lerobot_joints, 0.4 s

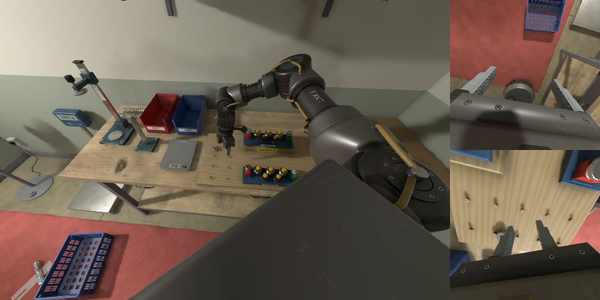R joints 89 37 -116 93 -64 -1 68, 507 -307 90, -1 0 -100, -97 22 1, 44. L joints -67 125 12 46 -48 47 143, 445 758 215, 2 1 -100, 79 -61 1, 110. Torso joints 902. Base. Head -32 52. Camera 88 -41 696, 54 -33 -78, -54 -84 -1
{"right_j1.pos": 89.0, "right_j2.pos": 36.8, "right_j3.pos": -115.8, "right_j4.pos": 92.6, "right_j5.pos": -64.4, "right_j6.pos": -0.8, "right_j7.pos": 68.4, "right_grip.pos": 40, "left_j1.pos": -67.3, "left_j2.pos": 125.0, "left_j3.pos": 12.2, "left_j4.pos": 45.9, "left_j5.pos": -48.5, "left_j6.pos": 47.3, "left_j7.pos": 143.1, "left_grip.pos": 100, "t1.pos": 902.4, "forward.pos": 0.0, "left.pos": 0.0, "turn_left.pos": 0.0, "pan.pos": -32.4, "tilt.pos": 51.6}

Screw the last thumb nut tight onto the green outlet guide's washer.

{"right_j1.pos": 87.8, "right_j2.pos": 25.2, "right_j3.pos": -120.8, "right_j4.pos": 70.7, "right_j5.pos": -59.6, "right_j6.pos": 8.6, "right_j7.pos": 30.8, "right_grip.pos": 40, "left_j1.pos": -67.6, "left_j2.pos": 125.1, "left_j3.pos": 12.3, "left_j4.pos": 45.8, "left_j5.pos": -48.3, "left_j6.pos": 47.3, "left_j7.pos": 143.1, "left_grip.pos": 100, "t1.pos": 904.3, "forward.pos": 0.0, "left.pos": 0.0, "turn_left.pos": 0.0, "pan.pos": -32.3, "tilt.pos": 51.6}
